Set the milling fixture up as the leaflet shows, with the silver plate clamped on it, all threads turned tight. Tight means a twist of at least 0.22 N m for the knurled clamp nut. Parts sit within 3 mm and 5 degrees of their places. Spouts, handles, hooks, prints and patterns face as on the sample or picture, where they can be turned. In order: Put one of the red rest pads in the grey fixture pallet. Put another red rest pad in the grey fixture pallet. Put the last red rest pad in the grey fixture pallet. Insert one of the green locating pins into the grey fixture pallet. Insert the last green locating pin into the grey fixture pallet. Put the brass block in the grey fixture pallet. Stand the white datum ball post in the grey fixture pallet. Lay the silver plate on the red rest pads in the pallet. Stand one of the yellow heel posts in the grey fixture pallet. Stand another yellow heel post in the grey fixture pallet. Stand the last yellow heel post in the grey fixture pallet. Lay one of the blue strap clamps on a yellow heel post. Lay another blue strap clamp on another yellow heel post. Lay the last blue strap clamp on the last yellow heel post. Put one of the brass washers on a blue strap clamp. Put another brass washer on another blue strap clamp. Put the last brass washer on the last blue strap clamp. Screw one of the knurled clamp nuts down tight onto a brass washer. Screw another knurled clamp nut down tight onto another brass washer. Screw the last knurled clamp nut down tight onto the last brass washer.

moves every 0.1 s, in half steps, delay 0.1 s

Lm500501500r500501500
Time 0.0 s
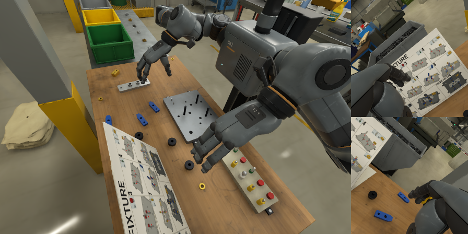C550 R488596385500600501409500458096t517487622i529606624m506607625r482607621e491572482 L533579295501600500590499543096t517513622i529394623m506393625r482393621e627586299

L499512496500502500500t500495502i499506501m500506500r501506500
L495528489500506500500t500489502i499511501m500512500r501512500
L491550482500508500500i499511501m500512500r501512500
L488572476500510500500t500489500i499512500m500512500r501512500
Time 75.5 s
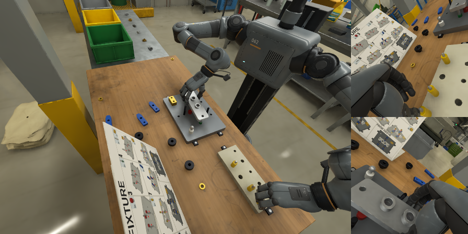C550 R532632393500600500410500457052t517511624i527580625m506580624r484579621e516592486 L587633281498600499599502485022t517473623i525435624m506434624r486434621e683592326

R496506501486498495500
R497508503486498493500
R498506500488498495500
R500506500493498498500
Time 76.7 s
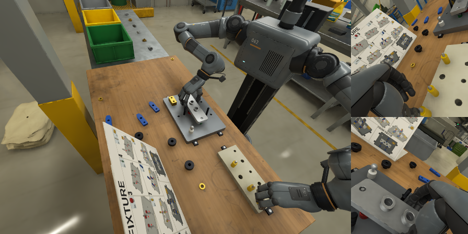C550 R531639393504599490411499455052t517511624i527580625m506580624r485579621e518595494 L587633281498600499599502485022t517473623i525435624m506434624r486434621e683592326

R500508500
R500508500
R500508502
R500508502
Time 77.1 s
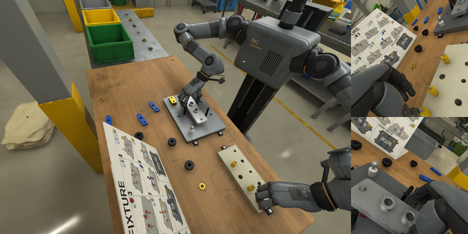C550 R531642393504599490411499455052t517511624i527580625m506580624r485579621e518596494 L587633281498600499599502485022t517473623i525435624m506434624r486434621e683592326

R500506502
hold
hold
R500504500t502522497i499487498m500493499r500497500 L504510501501500498500
R500500500t500505500i500497500m500498500r500499500 L508522500
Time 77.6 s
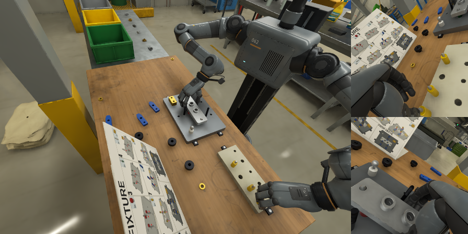C550 R531642393504599490411499455052t517511624i527580625m506580624r484579621e518596494 L587633281498600499599502485022t517473623i525435624m506434624r486434621e683592326

R500498500t500499500i500501500m500501500r500501500 L506534499501500498500
Rt500499500i500502500m500502500r500502500 L502540500t499497500i500501500m500503500r500503500
Rt500499500i500502500m500502500r500503500 L500538500t499495500i500503500m500505500r500505500
R500498502t500499500i500503500m500503500r500503500 L500530500r500505500
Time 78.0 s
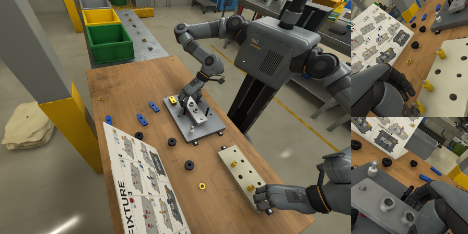C550 R531642393504599490411499455056t517509624i527581625m506581624r484580621e518596494 L588640281500600500599500485021t517472623i525435624m506435624r486434621e683594327

R500488502t500494500i501506500m500506500r499507500e496486501 L500516500t500495500i500503500m500505500r501506500
R502478501m500506500 Lt500496500i500503500m500505500r500506500
R500468500t500497500 Lt500501500i500503500m500505500r501506500
R494464501500498500500t500503500i500498500m500496500r500496500 Lt500499500i500499501m500501500r500503500
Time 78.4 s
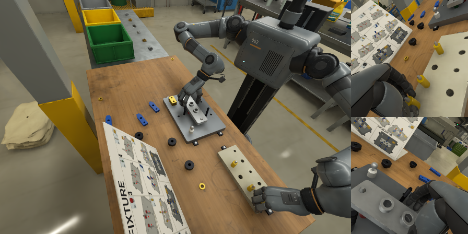C550 R531639393504599490411499455066t517504624i527587625m506586624r484587621e518594494 L588644281500600500599500485012t516468624i525438624m506441625r486441621e683596327

R466462504502490500500t500510500i499492500m500490500r501490500 Lt501492498i500501500m500501499
R438462507502478501500t500511500i499489500m500488500r501488500 Lt502485495i500504498m500501498
R415466515502470501500t500511500i499490500m500495500r500495500 Lt501487496
R404472521503464503500t500503500i500495500m500496500r500496500 L500494502i499506498m500504499r500501500
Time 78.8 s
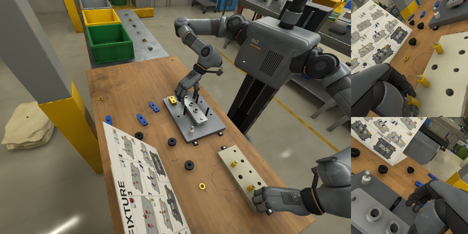C550 R524631393505600491415500448052t517511624i527581625m506579624r485579621e518587499 L588644281500600500599501485010t517466623i525438625m506441625r487444621e683596327

R408474529503462503500t500503500i500497500 L500476502t501491498i499507498m500505499
R418476534503462503500t500499500m500499500 L497454503
R427480540503462503500t500504499i500496499m500499500 L476446512500504500500m500505498
R437484546503462503500t500502500i500500499 L455450525500508500500t502489497
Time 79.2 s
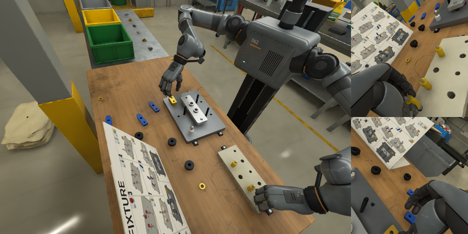C550 R505626399505600495432500426043t517516624i526575625m506576624r485576621e522575511 L588639281500600500599500485010t516466623i525438624m506441625r487445621e683594327

R445486553503462503500t500504500i500499500m500499500 L431464539500510500500t502487496i499508498m500505498
R455486558503462503500t500501500i500502500 L415474549500514500500t502486495e441506486
R464490564501460504500 L411486559500516500500i499509497m500506497e435508487
R476492570501460504500i500501500 L412492563498516500500t502486495
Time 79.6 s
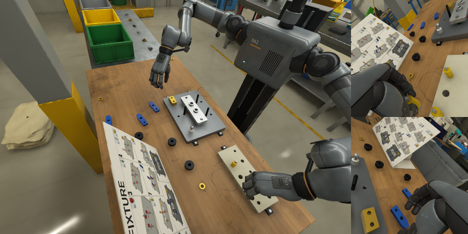C550 R493622410504600498456500410039t517519624i526574625m506575624r485575621e528566519 L574631289500600500597500477009t516465623i525438625m506441625r487445621e674594324

R487496575503462503500 L417496565498516500500
R495498573501466504500 L420496569500516500500
R500506560501472504500 L423498574500514502500
R502512543502480501500 L426498578500516502500
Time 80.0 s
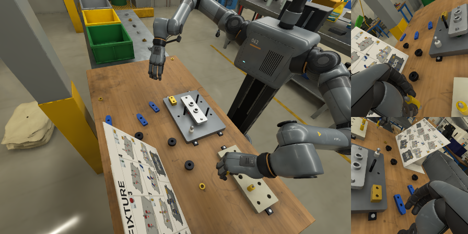C550 R489621426501600499482499402040t517519624i526575625m506575624r485575621e536557525 L556630303500600500594500465009t516465623i525438624m506442624r487445621e659597322

R503510520502490500500 L431498581500516500500
R501506506 L434500584500516500500
L439500587500516502500
L442498590500516502500e445498511
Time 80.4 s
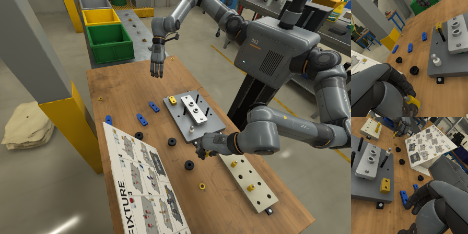C550 R489623431500600500491500400040t517519624i526575625m506575624r485575621e538555527 L540630320500600500589500454009t516465623i525438624m506442624r487445621e645599324

L448498591500516500500e448500515
L451498594500516500500e447504519
L456500597500516500500e449506521
L460502598500514502500e452506522
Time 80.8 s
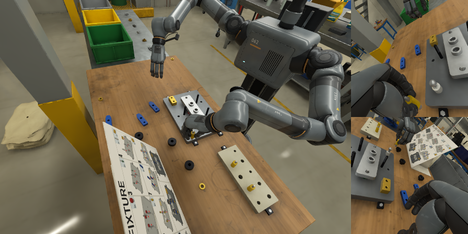C550 R489623431500600500491500400040t517519624i526575625m506575624r485575621e538555527 L528630341500600500583500444009t516465623i525438624m506442624r487445621e633599327

L464504599500514502500e454506523
L469506602500514500500
L474514597500514500500
L478522588500512502500
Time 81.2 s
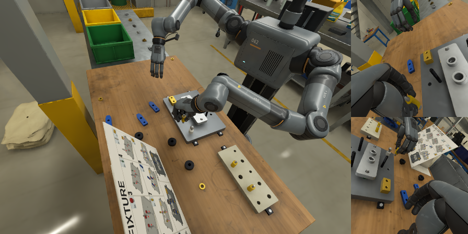C550 R489623431500600500491500400040t517519624i526575625m506575624r485575621e538555527 L520631362500600500576500435009t516465623i525438624m506442624r487445621e623600333

L485528563500510502500
L493528539
L497518515500502500500
hold
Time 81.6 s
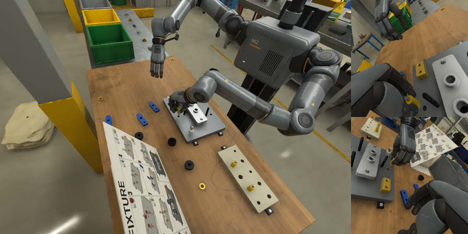C550 R489623432500600500491500400040t517519624i526575625m506575624r485575621e538555527 L516636377499600500571500430009t516465623i525438624m506442624r487445621e617603338

hold
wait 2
L502500500
L502504500
L503508497502500501500
